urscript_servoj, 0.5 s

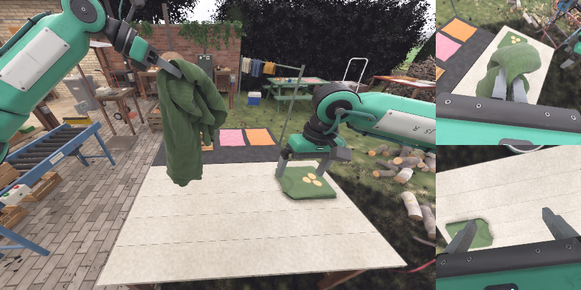R joints 112 60 -91 127 -70 98 -112, 429 -262 543, 0 0 -100, 0 100 0, 110. L joints 101 40 -61 91 112 -72 -11, 626 93 779, 29 -76 -58, -94 -35 0, 7. Torso joints 854. Base. Head -2 36. Camera 141 -9 861, 81 -3 -59, -4 -100 0
servoj([1.9605, 1.0553, -1.5917, 2.2119, -1.2261, 1.7075, -1.9623]) # right
rq_move(0) # right
servoj([1.7649, 0.7029, -1.0727, 1.5834, 1.9602, -1.2500, -0.1994]) # left
rq_move(239) # left
set_torso([0.854])
set_base([0.000, 0.000, 0.0000])
set_head([-0.0409, 0.6294])

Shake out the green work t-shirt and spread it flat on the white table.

servoj([1.9621, 1.0545, -1.5908, 2.2136, -1.2243, 1.7087, -1.9601]) # right
servoj([1.7478, 0.7125, -1.0625, 1.6027, 1.9531, -1.2421, -0.1966]) # left
rq_move(241) # left
set_base([0.000, 0.001, 0.0005])
